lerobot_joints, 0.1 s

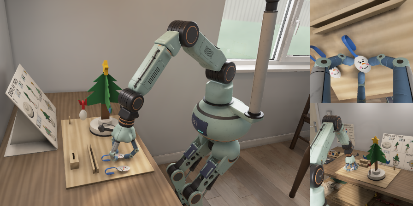R joints -17 45 86 -8 32 163, 559 170 794, 15 1 -99, -75 -65 -12, 37, tips 0 -27 133, 23 13 132, -23 13 133. Torso joints 249. Base. Camera 799 916 1372, -42 -82 -39, -90 42 9
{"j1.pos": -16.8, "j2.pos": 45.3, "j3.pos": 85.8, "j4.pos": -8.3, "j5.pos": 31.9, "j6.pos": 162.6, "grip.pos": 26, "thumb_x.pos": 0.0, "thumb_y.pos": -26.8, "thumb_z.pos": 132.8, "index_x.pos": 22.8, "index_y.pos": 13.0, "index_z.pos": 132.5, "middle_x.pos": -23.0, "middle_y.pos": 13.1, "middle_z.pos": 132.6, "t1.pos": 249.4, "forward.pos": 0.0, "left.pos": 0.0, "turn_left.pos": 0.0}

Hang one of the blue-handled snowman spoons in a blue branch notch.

{"j1.pos": -16.8, "j2.pos": 45.3, "j3.pos": 85.8, "j4.pos": -8.3, "j5.pos": 31.9, "j6.pos": 162.6, "grip.pos": 22, "thumb_x.pos": 0.0, "thumb_y.pos": -21.0, "thumb_z.pos": 132.2, "index_x.pos": 22.8, "index_y.pos": 14.0, "index_z.pos": 132.5, "middle_x.pos": -22.0, "middle_y.pos": 13.1, "middle_z.pos": 132.6, "t1.pos": 249.3, "forward.pos": 0.0, "left.pos": 0.0, "turn_left.pos": 0.0}
